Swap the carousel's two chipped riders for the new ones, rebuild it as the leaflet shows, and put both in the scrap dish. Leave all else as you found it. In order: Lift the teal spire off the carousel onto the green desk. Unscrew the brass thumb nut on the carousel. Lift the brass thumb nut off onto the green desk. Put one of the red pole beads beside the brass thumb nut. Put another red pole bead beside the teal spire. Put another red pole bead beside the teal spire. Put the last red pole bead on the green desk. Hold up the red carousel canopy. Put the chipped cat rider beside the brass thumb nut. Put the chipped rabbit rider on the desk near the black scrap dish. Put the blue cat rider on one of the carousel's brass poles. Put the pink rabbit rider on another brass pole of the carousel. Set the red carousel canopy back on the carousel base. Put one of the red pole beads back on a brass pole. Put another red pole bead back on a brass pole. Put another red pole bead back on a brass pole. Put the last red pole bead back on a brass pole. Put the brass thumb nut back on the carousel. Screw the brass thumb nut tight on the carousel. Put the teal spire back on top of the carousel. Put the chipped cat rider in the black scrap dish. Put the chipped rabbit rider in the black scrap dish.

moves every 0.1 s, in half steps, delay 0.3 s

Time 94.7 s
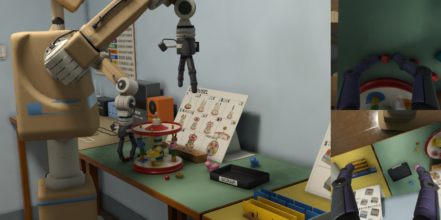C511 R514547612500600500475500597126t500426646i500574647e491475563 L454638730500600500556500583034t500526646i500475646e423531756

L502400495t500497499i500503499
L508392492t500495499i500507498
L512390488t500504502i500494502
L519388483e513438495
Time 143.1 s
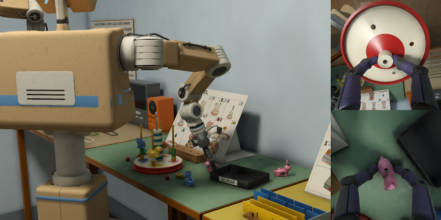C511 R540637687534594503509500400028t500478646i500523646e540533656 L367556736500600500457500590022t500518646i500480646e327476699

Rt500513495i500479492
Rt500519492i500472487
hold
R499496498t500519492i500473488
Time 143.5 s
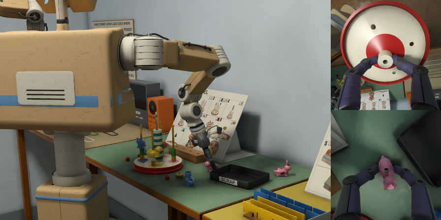C511 R540637687534594503509500400023t500480646i500520646e540533656 L367556736500600500457500590022t500518646i500480646e327476699

R499486498
R499468498
R497456499502510504500
R497450499505526507500
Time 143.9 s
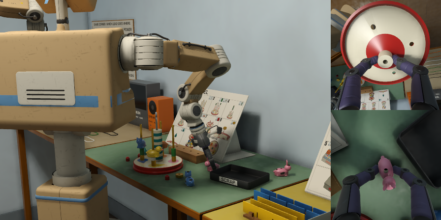C511 R540636687534594503508500400021t500481646i500519646e541532656 L367556736500600500457500590022t500518646i500480646e327476699

R497440499509546511500
R493424503509566516500
R485416506507578517500e502446499
R478414509507582517500e490432508
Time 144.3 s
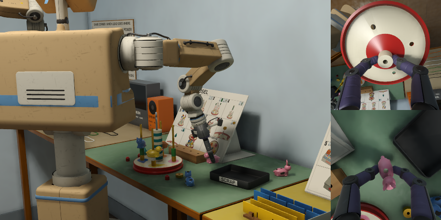C511 R540627687531595501495503400021t500481646i500519646e543528654 L367556736500600500457500590022t500518646i500480646e327476699

R469416513502584514500e483434516
R459420517499586513500e471440525
R450426521496588512500e463444531
R443432524493586509500e456454536
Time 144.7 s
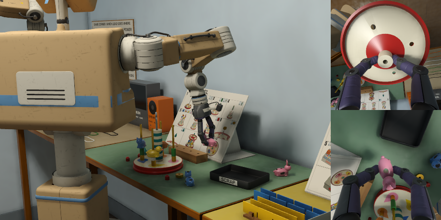C511 R536610689517598494440505420021t500481646i500518646e544516652 L367555736500600500457500590022t500518646i500480646e327476699

R437440526488584507500e451462538
R432448529486584508500e444472543
R428458530484584504500e442482544
R426466531481582501500e439492545
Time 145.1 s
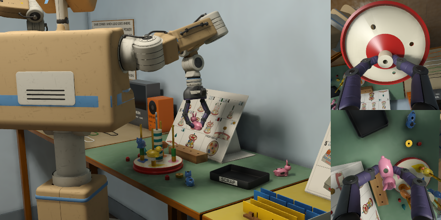C511 R524595694502599484403498475021t500481646i500518646e538504657 L367556736500600500457500590022t500518646i500480646e327476699

R437482526481572501500e443502541
R451504518483558501500
R473520509489536500500
R490528502496518500500
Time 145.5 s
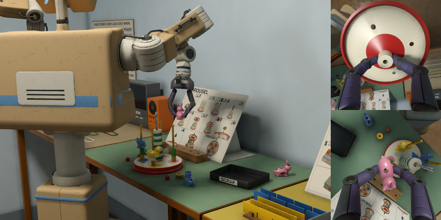C511 R508586701487596475407496537021t500481646i500518646e526499665 L367556736500600500457500590022t500518646i500480646e327476699

R498522496
R500510496501502502500
hold
hold
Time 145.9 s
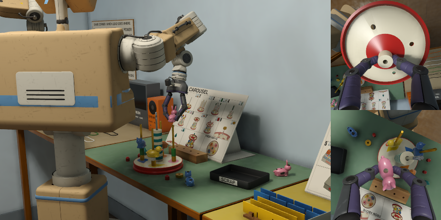C511 R503591703481594472418501558021t500481646i500518646e521504670 L367556736500600500457500590022t500518646i500480646e327476699

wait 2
R500496496
R501496493
hold
R500498496
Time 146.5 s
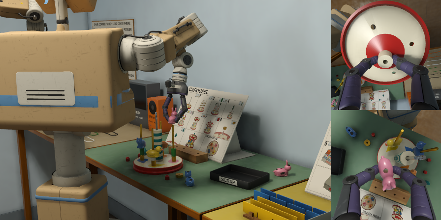C511 R503592703480594472419500558021t500481646i500518646e521505670 L367556736500600500457500590022t500518646i500480646e327476699

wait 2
R498500496
R498502496
R500502496
R500502494
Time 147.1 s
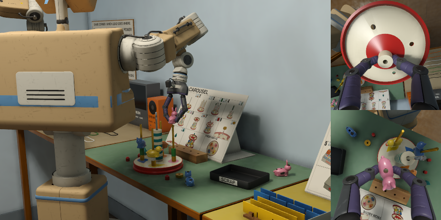C511 R503592703480594472419500558021t500481646i500518646e522505670 L367556736500600500457500590022t500518646i500480646e327476699

R500504494500498500500
R500504496
R498504496
R498504496
